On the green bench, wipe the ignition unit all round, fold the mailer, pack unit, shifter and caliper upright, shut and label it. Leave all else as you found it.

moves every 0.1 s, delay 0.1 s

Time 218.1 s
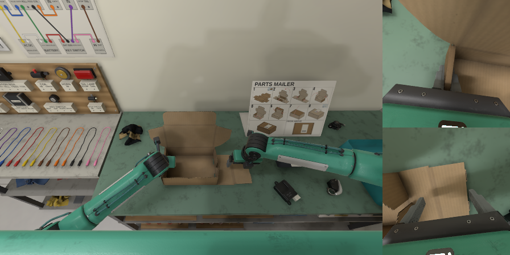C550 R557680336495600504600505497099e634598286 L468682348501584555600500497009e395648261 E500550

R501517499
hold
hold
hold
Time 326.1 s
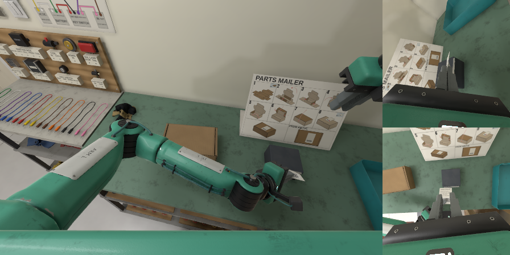C551 R588572320504596526599500486016e655560260 L576627303585539535484583447000e447602324 E500550

L475479519e472478512
L474484531e466477511
L473488538e463475510
L472490540e462477507
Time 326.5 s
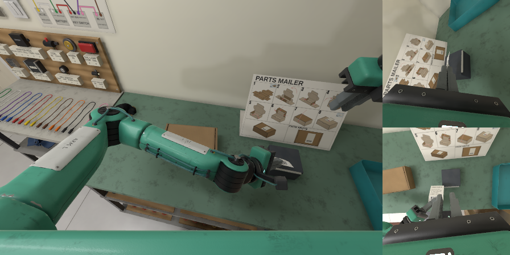C551 R588572320504596526599500487016e655560259 L566620315584541535483582446000e433592329 E500550

L471490538
L468492534
L465495531500499500500
L461497527500498500500
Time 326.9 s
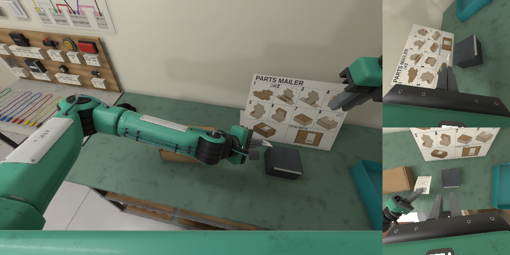C551 R588572320504596526599500486016e655560259 L551616332584541536484582445000e417584330 E500550

L458499524501497499500
L455502520501496499500e457497487
L453503516501495500500e457497485
L452504515502495500500e457498482
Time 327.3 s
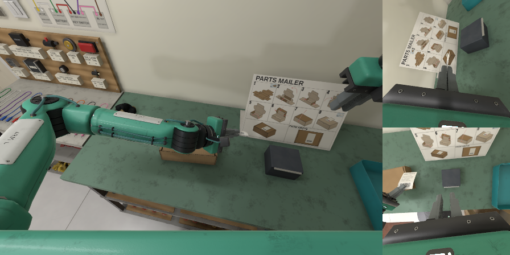C551 R588572320504596526599500487016e655560259 L532617341582539541487583446000e398582325 E500550

L451505514502496500500
L450505514501496500500
L451504514501496499500
L451504514502496499500
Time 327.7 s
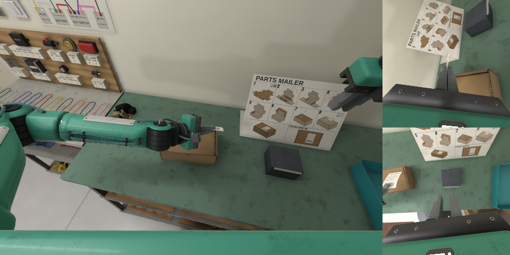C551 R588572320504596526599500486016e655560259 L514619347580538546491584446000e379582315 E500550

L454504513502496500500
R497501500 L471503508
R494504503 L489500502
R483515514
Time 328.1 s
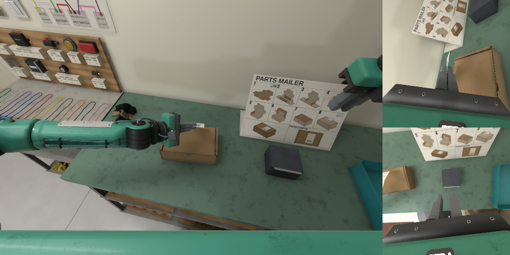C550 R587573320504597526599500487016e655560260 L501621351578537549493585448000e369581307 E500550

R470525525 L500499500500499500500
R462530530
R461530530
R463530529e479507538
